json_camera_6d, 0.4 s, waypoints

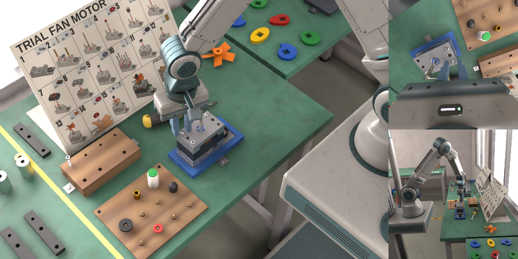R -29 -4 1281, -1 63 78, -91 32 -27, 20. Base. Camera 1117, 0 -62 -78
{"arm": {"position": [-0.029, -0.004, 1.281], "rotation": [0.415, 0.713, -0.566, -0.910, 0.318, -0.266], "gripper": 0.020}, "base": [0.000, 0.000, 0.000]}

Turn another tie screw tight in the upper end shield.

{"arm": {"position": [-0.029, -0.003, 1.282], "rotation": [-0.123, 0.774, -0.621, -0.992, -0.105, 0.067], "gripper": 0.000}, "base": [0.000, 0.000, 0.000]}
